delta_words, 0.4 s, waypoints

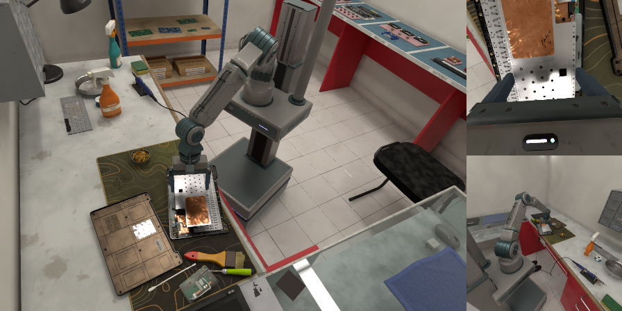R -54 807 635, 3 98 -17, -98 0 -18, 106. Base. Camera 1615, 8 71 70, 99 -12 0

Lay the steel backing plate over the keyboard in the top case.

R right 17 down 5 away 2 close 6 B500500500
